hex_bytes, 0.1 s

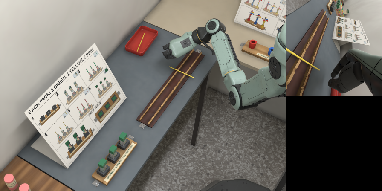R 132 1379 1342, -40 79 46, -81 -7 -58, 0, tips 19 43 149, 21 69 151, 8 52 90, -13 48 79. Base. Camera 1449, 0 78 62, 100 -1 0

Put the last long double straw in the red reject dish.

8C67F37A176D7F2759FFF800800800800800800800800800800800800800800800
